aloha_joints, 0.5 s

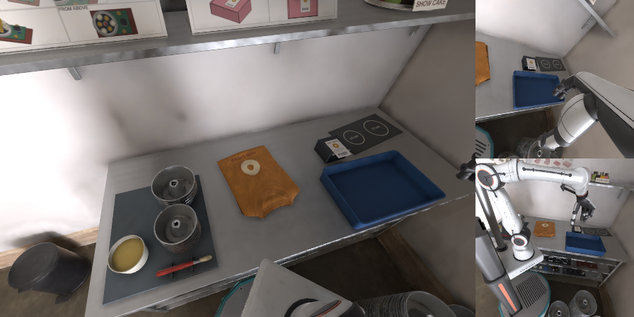R joints 40 -21 112 1 76 -70, 419 -189 1280, -7 -5 -100, 100 5 -7, 114, tips 22 -2 177, 33 132 178, 8 136 178, -14 57 94, -30 55 85. Torso joints 583. Base. Head 26 50. Camera 10 189 1646, 58 28 -77, 44 -90 0
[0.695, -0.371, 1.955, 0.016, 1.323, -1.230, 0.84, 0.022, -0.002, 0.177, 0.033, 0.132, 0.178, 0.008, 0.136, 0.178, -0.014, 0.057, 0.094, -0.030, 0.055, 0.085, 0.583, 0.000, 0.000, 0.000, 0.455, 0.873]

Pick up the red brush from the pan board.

[0.201, -0.485, 2.083, -0.274, 1.151, -0.807, 0.51, 0.022, 0.021, 0.177, 0.034, 0.108, 0.178, 0.009, 0.112, 0.178, -0.014, 0.057, 0.094, -0.030, 0.055, 0.085, 0.583, 0.000, 0.000, 0.000, 0.455, 0.873]
